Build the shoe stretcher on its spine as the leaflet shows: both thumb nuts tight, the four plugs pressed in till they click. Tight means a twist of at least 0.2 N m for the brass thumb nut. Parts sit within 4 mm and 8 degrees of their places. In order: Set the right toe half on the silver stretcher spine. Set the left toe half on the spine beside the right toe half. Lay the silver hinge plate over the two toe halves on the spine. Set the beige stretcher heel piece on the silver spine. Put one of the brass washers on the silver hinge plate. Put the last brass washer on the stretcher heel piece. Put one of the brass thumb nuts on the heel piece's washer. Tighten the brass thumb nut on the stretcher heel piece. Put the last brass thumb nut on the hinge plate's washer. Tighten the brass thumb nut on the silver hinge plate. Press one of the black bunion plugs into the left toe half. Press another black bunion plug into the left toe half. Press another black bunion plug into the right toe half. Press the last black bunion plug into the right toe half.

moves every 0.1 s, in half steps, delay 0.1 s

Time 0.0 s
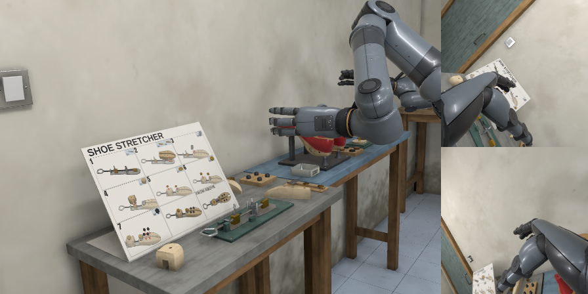C512 R625529632422507437440463571096t517487622i529606624m506607625r482607621e754540604 L545534497481505598598499519096t517513622i529394624m506393625r482393621e599484520

hold
R500496500 L500496500
R500484500e500484500 L500484500e500484500
R500468500e500468500 L500470500e498468499
R501454498e500458500 L501456498e502458501
R501448498e500454500 L501448498e509456504
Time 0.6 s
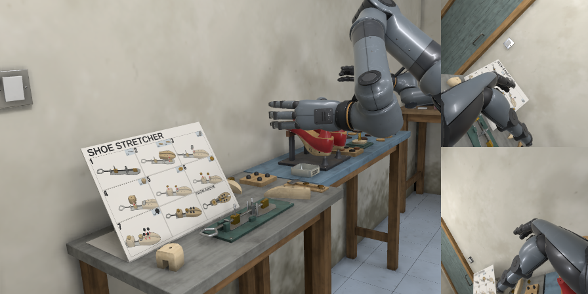C512 R624524632422507437440463571096t517487622i529606624m506607625r482607621e754537604 L545529497481505598598499519096t517513622i529394624m506393625r482393621e599480520

R500452500e500454500 L500452500e506456502
R500458500e500458500 L500458500e500458500
R500460500e500460500 L500460500e498460499
R500460500e500460500 L500460500e500458500
R500460500e500460500 L500460500e500460500
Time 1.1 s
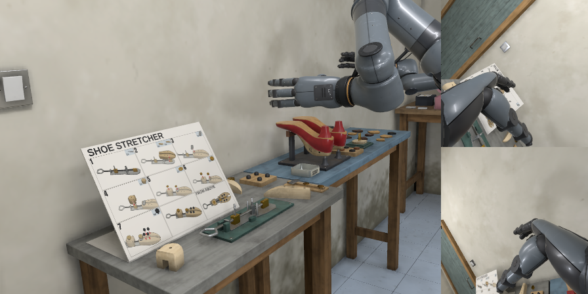C512 R624512631422507437440463571096t517487622i529606624m506607625r482607621e754525604 L545516497481505598598499519096t517513622i529394624m506393625r482393621e600468520

R500460500e500460500 L500460500e498460499
R500462500e500460500 L500460500e496460498
R500468500e500464500 L500468500e491462496
R500482500e500476500 L500484500e491474496
Le494492498
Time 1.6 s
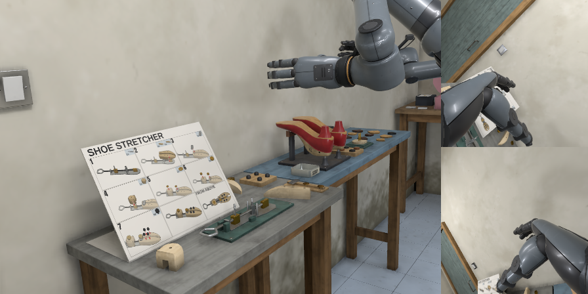C512 R625502632422507438440463571096t517487622i529606624m506607625r482607621e754514604 L545506497481505598598499519096t517513622i529394624m506393625r482393621e600457520

hold
L500498500
hold
hold
B500500502
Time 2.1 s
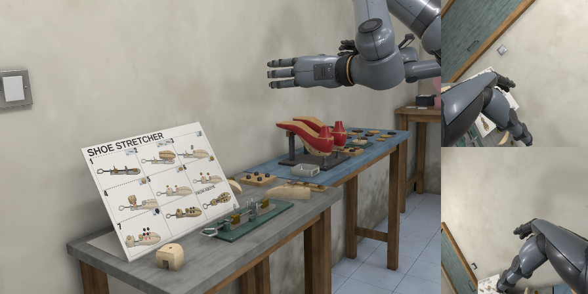C512 R624502632422507437440463571096t517487622i529606623m506607625r482607621e754513604 L545506497481505598598499519096t517513622i529394624m506393625r482393621e599456520

B500500507
B500500515
B500500524
L499500497 B500500532
R497498497 B500500539
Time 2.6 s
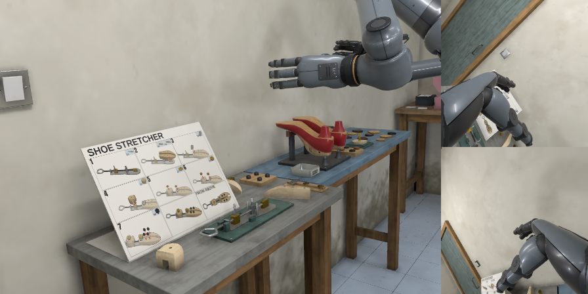C512 R618502628426507434436463568096t517487622i529606623m506607625r482607621e750513607 L545506490476505597597499524096t517513622i529394624m506393625r482393621e598456516

L500500496 B500500546
B500500552
R498500499 B500500557
B500500562
R499500497 B500500568
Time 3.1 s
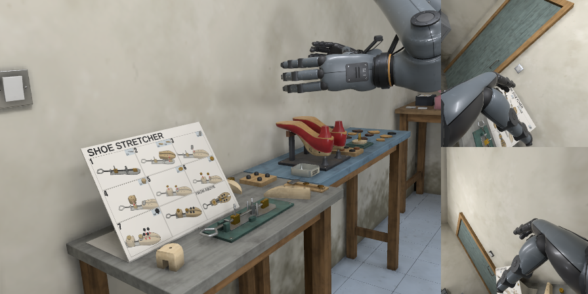C512 R592502613440507421424463554096t517487622i529606623m506607625r482607621e728513616 L548506463458505591591499542096t517513622i529394624m506393625r482393621e595456500

L499500497 B500500573
B500500576
B500500579
B500500582
B500500583
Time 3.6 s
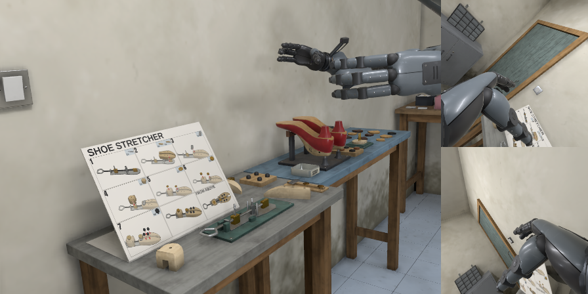C512 R562502581464507407412463531096t517487622i529606623m506607625r482607621e692513623 L561506425435505575576499566096t517513622i529394624m506393625r482393621e596456474

B500500584
B500500583
B500500582
B500500581
B500500579
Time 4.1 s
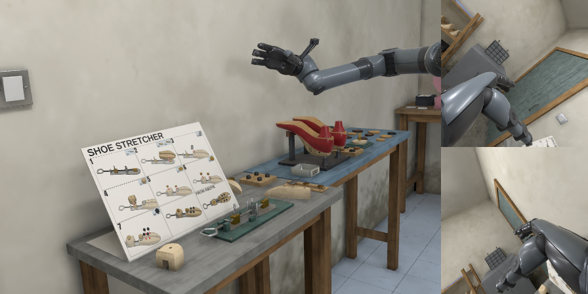C512 R540502538495507400407463502096t517487622i529606623m506607625r482607621e651513619 L588506390414505551552499586096t517513622i529394624m506393625r482393621e605456447

B500500575
B500500571
B500500567
B500500562
B500500556
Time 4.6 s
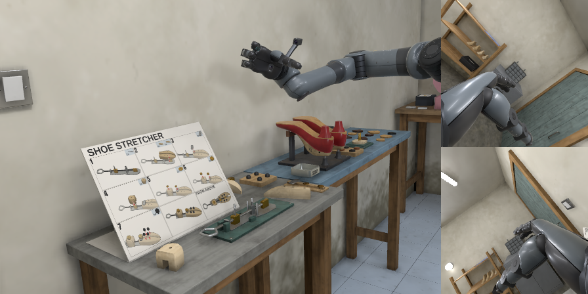C512 R533502497522507403410463477096t517487622i529606623m506607625r482607621e617513604 L619506367404505526526499596096t517513622i529394624m506393625r482393621e621456427

B500500549
B500500542
R500500504 L499498502 B500500535
B500500527
L498500504 B500500520
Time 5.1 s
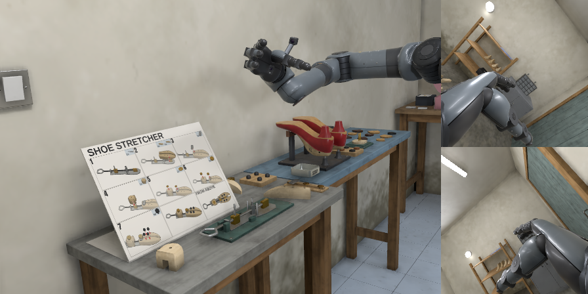C512 R534502472538507408415463462096t517487622i529606623m506607625r482607621e598513590 L641506357401505510510499600096t517513622i529394624m506393625r482393621e633456416

B500500512
R499500502 L497500501
B507500494
B519500482
B532499468
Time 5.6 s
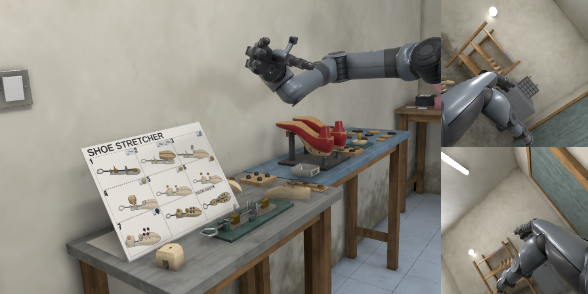C512 R534501469540507409416463461096t517487622i529606623m506607625r482607621e594513586 L642506356400505508508499600096t517513622i529394624m506393625r482393621e635456414

R485506500 B543498457
L483502499 B552498449
R492504503 B558497445
B561497442
B561497441
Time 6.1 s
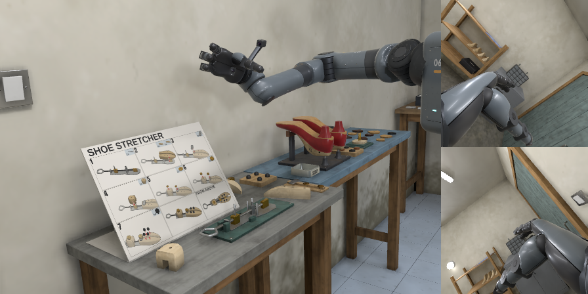C512 R506502488523507403410463476096t517487622i529606623m506607625r482607621e588512592 L592506357404505526526499597096t517513622i529394623m506393625r482393621e600456416

B559497445
B553497450
B544498459
L508498501 B533499471
B521499482
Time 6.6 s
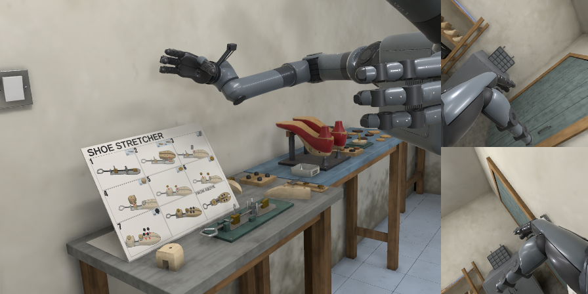C512 R480502513504507400407464494096t517487622i529606623m506607625r482607621e582512600 L540506369410506544544499590096t517513622i529394623m506393625r482393621e559456425

R511494494 L513498495
hold
hold
hold
hold
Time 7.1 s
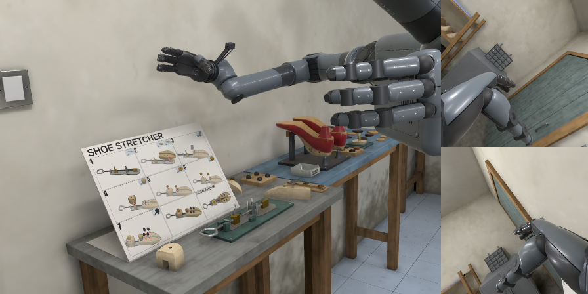C512 R480501515502507400407463495096t517487622i529606623m506607625r482607621e580513601 L537506369411505545545499589096t517513622i529394623m506393625r482393621e552456427

hold
hold
R503498499
hold
hold
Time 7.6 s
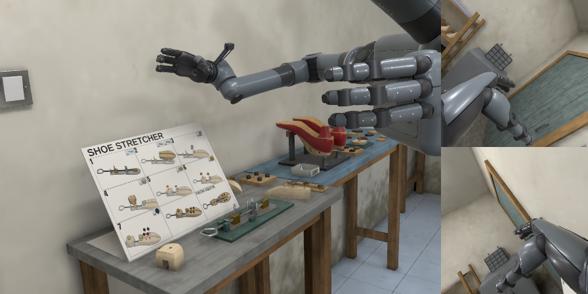C512 R479502515502507400407463496096t517487622i529606623m506607625r482607621e580513601 L536506370411505545545499589096t517513622i529394623m506393625r482393621e552456427

hold
Rr500498500
Rr502475501
Rr505445485
Rr505440460
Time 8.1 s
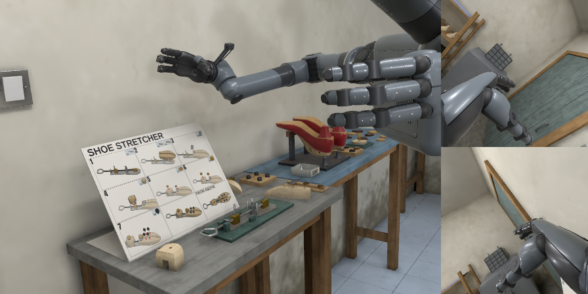C512 R479502515502507400407463496096t517487622i529606623m506607625r483593622e580513601 L536506370411505545545499589096t517513622i529394623m506393625r482393621e552456427

Rr503460446
Rr501485463
hold
Rr500500495
R505504504502500501500
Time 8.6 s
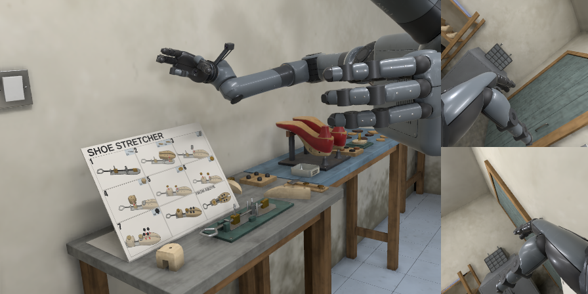C512 R479502515502507400407463496096t517487622i529606623m506607625r487540570e580513601 L536506370411505545545499589096t517513622i529394623m506393625r482393621e552456427

R521522527508500506500t500506502i500497501m500497501r500500497
R537542551516500509500t500503501i500498501m500497500r500500499
R549556569521500511500t500506502i500497501m500497500r500500499
R555562576525500513500t500518503i499490502m500490500r500500497
R553566575527500514500t500503501i500496501m500497500r500500499
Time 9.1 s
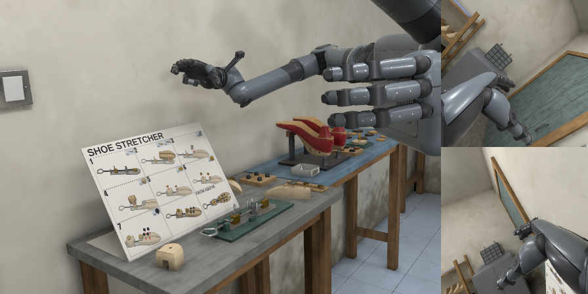C512 R487512527500520402410458491094t517492623i529602625m506604625r487540567e589507604 L536506370411505545545499589096t517513622i529394623m506393625r482393621e552456427

R551568574529498514500t500505501i500499500m500497500
R548570575530498515500t500515501i500496500m500492500r500500499
R543572577531498513500t500500499i500503498m500496500r500500501
R540572578533496514500t500497498i500504498m500496500
R538574579536496513500t500492498i501504497m500497500
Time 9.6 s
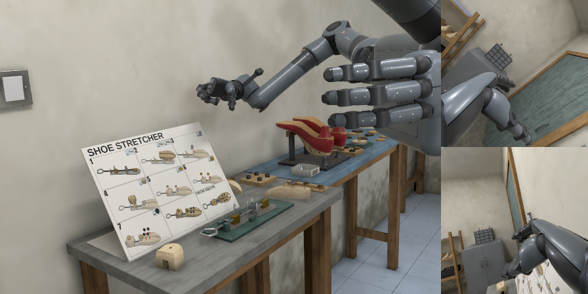C512 R500532548496546411416450478070t517505625i528591628m506594625r487540565e600489602 L536506370411505545545499589096t517513622i529394623m506393625r482393621e552456427

R533576580538496514500t500498499i500499498
R528576577539496515500t500503500i500497498m500496500
R520578576542496514500i500496499m500496500
R510578574545496513500t500503499i500498499m500495499
R499580574549496512500t500503500i500497500m500495500
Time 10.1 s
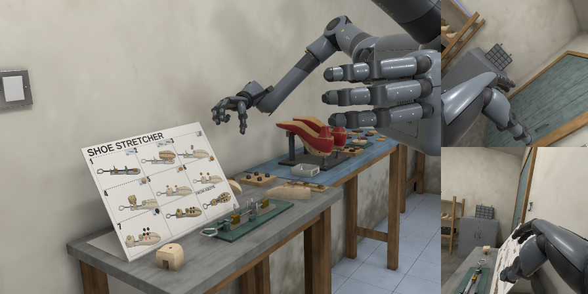C512 R507554570491574433424451457070t517502624i527589625m506589625r487540566e601486601 L536506370411505545545499589096t517513622i529394623m506393625r482393621e552456427

R488580573552498511500t500503500i500496500m500495500
R479582569554498512500t500505500i500495500m500496500
R473582567556496511500m500495500
R471580564556496511500t500504500i500496500
R471580562556498511500t500504500i500495500m500496500
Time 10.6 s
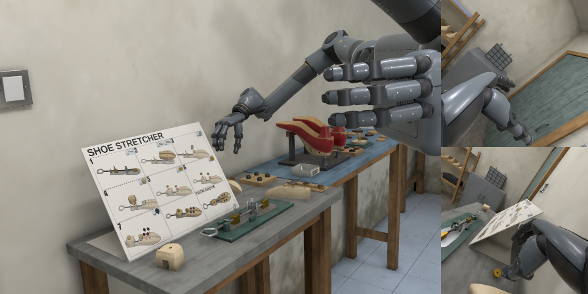C512 R502577591483595476431471434058t517508624i527584625m506582625r487540566e601497604 L536506370411505545545499589096t517513622i529394623m506393625r482393621e552456427

R476576551551498509500t500505500
R482566538545498506500i500496500m500498500
R489552521533498503500t500504500
R494534508521498502500t500505500i500497500m500497500
R499516502510500502500t500513499i499493499m500493499r500500497
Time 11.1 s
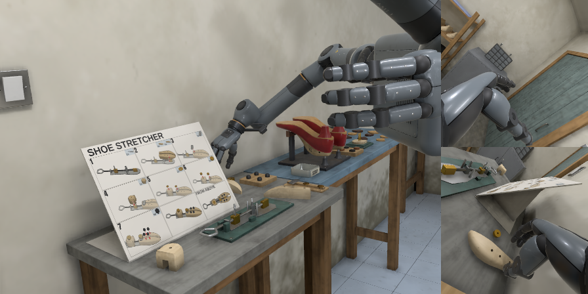C512 R497595603477596514434495425048t517514624i526578625m506578625r487540566e597508605 L536506370411505545545499589096t517513622i529394623m506393625r482393621e552456427

R501504498504500502500t500502500i500499500m500499500r500500501
R501500498t500498500i500502500m500502500r500500501
hold
hold
hold
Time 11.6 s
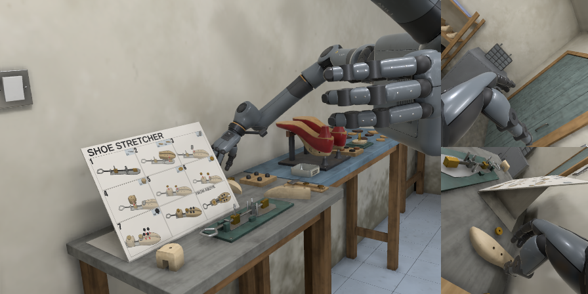C512 R497596603476596517434496425045t517516624i526578625m506578624r487540567e597509605 L536506370411505545545499589096t517513622i529394623m506393625r482393621e552456427

R502504501
R506524502500498500500
R508544501
R506550501
R504542502
R502526501
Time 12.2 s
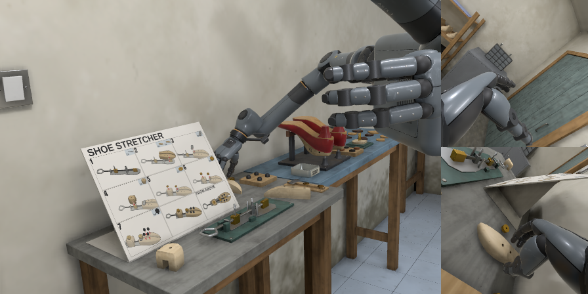C512 R498604603475596516435496424045t517516624i526578625m506578624r487540567e597514605 L536506370411505545545499589096t517513622i529394623m506393625r482393621e552456427

hold
hold
Rt500503500i500497500m500497500
Rt500509500i499492500m500492500
Rt500512500i499488500m500488500
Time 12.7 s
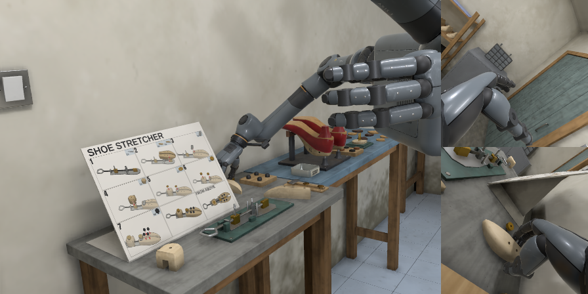C512 R498607603475596516435496424045t517516624i526578625m506577624r487540567e596517605 L536506370411505545545499589096t517513622i529394623m506393625r482393621e552456427

Rt500511500i499488500m500489500
Rt500500499i500500499m500501499
Rt501511497i500497499m500498498r500500498
Rt502523493i500493497m500494496r500500497
Rt503526492i499489497m500490496
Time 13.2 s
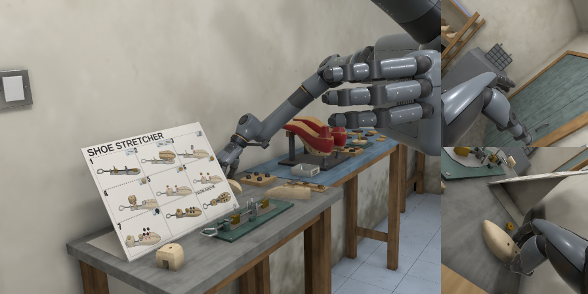C512 R498607603475596516435496424031t517523623i526570625m506570624r487540567e596517605 L536506370411505545545499589096t517513622i529394623m506393625r482393621e552456427

Rt503526492i499485496m500486496r500500497
Rr500500497
Rm500486496
Rr500500497
hold
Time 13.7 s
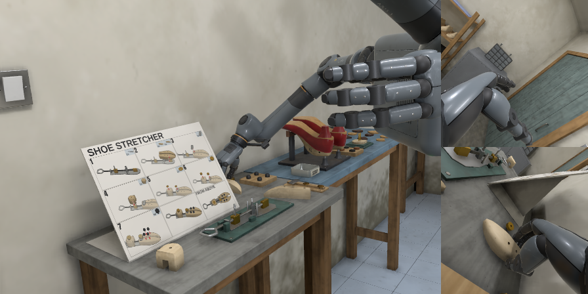C512 R498607604475596516435496424028t517525623i526570624m506569624r487540561e596517605 L536506370411505545545499589096t517513622i529394623m506393625r482393621e552456427

R500494500500498500500
R500468500t503527491m500488495r500501497
R500438500501496498500
R501416498502482496500
R505406493504466495500
R519416476508452492500m500488496r500501499
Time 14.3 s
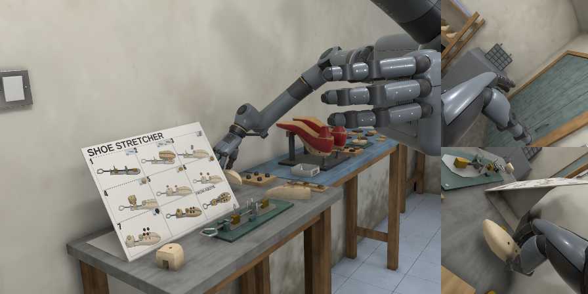C512 R498596603475596515440498420028t517525623i526570624m506569624r487541557e597509605 L536506370411505545545499589096t517513622i529394623m506393625r482393621e552456427

R538436453508444491500
R556458430509440489500
R569476414508440491500
R571488406506440492500
R568494403506440492500
